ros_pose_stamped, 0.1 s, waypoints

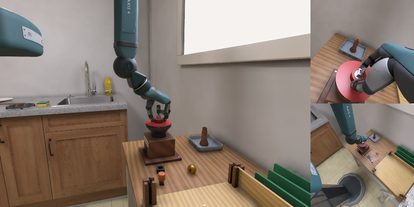R 521 56 1001, 8 26 -96, 96 -29 0, 18, tips 15 24 124, 15 69 125, 7 45 63. Base. Camera 271 -562 1189, 35 92 -19, 93 -36 -1
pose: {position: {x: 0.5213, y: 0.0561, z: 1.0007}, orientation: {x: -0.794, y: -0.591, z: -0.110, w: 0.084}}
gripper: {position: 0.0177}
thumb: {thumb_x: 0.0153, thumb_y: 0.0241, thumb_z: 0.1242}
index: {index_x: 0.0152, index_y: 0.0686, index_z: 0.1253}
middle: {middle_x: 0.0066, middle_y: 0.0449, middle_z: 0.0629}
base: {forward: 0.0000, left: 0.0000, turn_left: 0.000}

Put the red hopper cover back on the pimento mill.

pose: {position: {x: 0.5208, y: 0.0562, z: 0.9977}, orientation: {x: -0.793, y: -0.592, z: -0.114, w: 0.083}}
gripper: {position: 0.0027}
thumb: {thumb_x: 0.0163, thumb_y: 0.0363, thumb_z: 0.1213}
index: {index_x: 0.0168, index_y: 0.0563, index_z: 0.1222}
middle: {middle_x: 0.0066, middle_y: 0.0444, middle_z: 0.0633}
base: {forward: -0.0001, left: 0.0000, turn_left: 0.000}
